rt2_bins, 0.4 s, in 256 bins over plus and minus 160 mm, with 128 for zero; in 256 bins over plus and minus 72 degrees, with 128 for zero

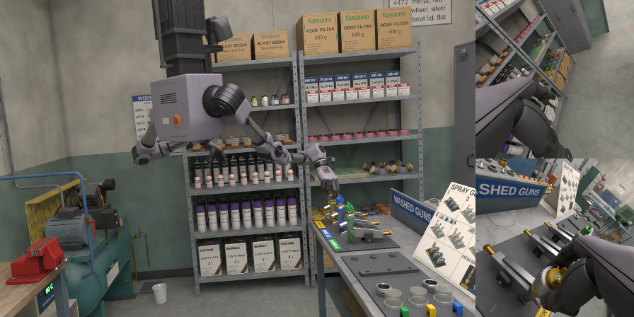R 574 -277 146, 0 0 -100, -43 -90 0, 38, tips 15 19 124, 23 73 125, 5 71 125, -12 43 56, -28 40 51. L 400 363 283, 0 0 -100, -100 0 0, 96, tips 15 12 123, 26 -105 124, 5 -106 125, -16 -106 122, -40 -102 103. Base. Camera -892 -1358 583, 64 76 -13, 76 -65 -8

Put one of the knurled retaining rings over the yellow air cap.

0 129 127 128 128 128 133 150 125 115 130 129 135 129 128 133 129 128 128 128 128 128 128 128 128 128 128 128 128 0 128 128 128 128 128 128 128 128 128 128 128 128 128 128 128 128 128 128
